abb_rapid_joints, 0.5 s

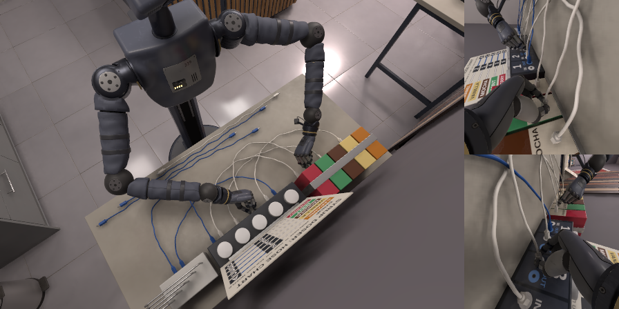R joints 53 31 -81 87 47 -21 -48, 602 -10 915, 75 10 -66, -13 99 0, 0, tips 18 38 123, 16 61 125, 7 45 62, -11 43 56, -22 42 51. L joints 63 67 -100 93 9 8 0, 569 315 915, 76 7 -65, -10 100 -1, 1, tips 18 -36 123, 16 -60 125, 7 -45 63, -10 -43 56, -22 -42 51. Torso joints 798. Base. Camera 718 -151 1937, -34 18 -92, 52 85 -2
T_ROB_R: MoveAbsJ [53.3,30.7,-81.2,87.5,46.6,-20.7,-47.7], vmax, fine, tool0;
T_ROB_R: g_MoveTo 0.1;
T_ROB_R: Set_thumb [17.8,37.9,123.1];
T_ROB_R: Set_index [16.1,60.8,125.1];
T_ROB_R: Set_middle [6.9,45.2,62.3];
T_ROB_R: Set_ring [-10.6,42.6,55.6];
T_ROB_R: Set_little [-21.9,41.7,50.6];
T_ROB_L: MoveAbsJ [62.6,67.3,-99.9,93.1,8.9,7.5,-0.4], vmax, fine, tool0;
T_ROB_L: g_MoveTo 0.9;
T_ROB_L: Set_thumb [17.9,-36.5,123.4];
T_ROB_L: Set_index [15.7,-59.5,124.8];
T_ROB_L: Set_middle [6.6,-45.2,62.6];
T_ROB_L: Set_ring [-10.3,-42.5,55.9];
T_ROB_L: Set_little [-21.8,-41.8,50.9];
Set_torso [797.9];
Set_base [0.0,0.0,0.0];

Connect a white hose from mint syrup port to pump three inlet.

T_ROB_R: MoveAbsJ [52.7,31.2,-80.5,88.6,45.4,-21.2,-47.1], vmax, fine, tool0;
T_ROB_R: g_MoveTo 6.0;
T_ROB_R: Set_thumb [18.2,33.4,123.5];
T_ROB_R: Set_index [16.3,65.3,125.5];
T_ROB_R: Set_middle [6.9,45.2,62.2];
T_ROB_R: Set_ring [-10.8,42.8,55.4];
T_ROB_R: Set_little [-21.4,41.7,50.8];
T_ROB_L: MoveAbsJ [62.2,68.0,-99.3,94.2,8.9,7.1,-0.7], vmax, fine, tool0;
T_ROB_L: g_MoveTo 6.2;
T_ROB_L: Set_thumb [18.2,-32.6,123.9];
T_ROB_L: Set_index [15.5,-63.5,125.2];
T_ROB_L: Set_middle [6.6,-45.2,62.5];
T_ROB_L: Set_ring [-10.4,-42.7,55.5];
T_ROB_L: Set_little [-21.4,-41.8,51.0];
Set_base [0.7,0.0,0.0];
